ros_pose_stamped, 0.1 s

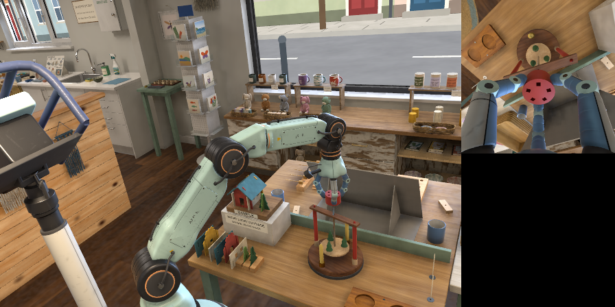R -337 -535 278, -1 0 -100, 45 -89 0, 44, tips 0 -29 146, 26 16 146, -26 16 146. Base. Camera -732 506 987, 55 -72 -42, -83 -54 -14
pose: {position: {x: -0.3371, y: -0.5354, z: 0.2779}, orientation: {x: 0.973, y: 0.230, z: -0.004, w: 0.001}}
gripper: {position: 0.0441}
thumb: {thumb_x: 0.0000, thumb_y: -0.0290, thumb_z: 0.1463}
index: {index_x: 0.0259, index_y: 0.0156, index_z: 0.1464}
middle: {middle_x: -0.0264, middle_y: 0.0160, middle_z: 0.1463}
base: {forward: 0.0000, left: 0.0000, turn_left: 0.000}

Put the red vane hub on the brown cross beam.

pose: {position: {x: -0.3369, y: -0.5353, z: 0.2772}, orientation: {x: 0.973, y: 0.230, z: -0.004, w: 0.001}}
gripper: {position: 0.0291}
thumb: {thumb_x: 0.0000, thumb_y: -0.0189, thumb_z: 0.1428}
index: {index_x: 0.0112, index_y: 0.0091, index_z: 0.1407}
middle: {middle_x: -0.0108, middle_y: 0.0088, middle_z: 0.1404}
base: {forward: 0.0002, left: 0.0001, turn_left: 0.000}
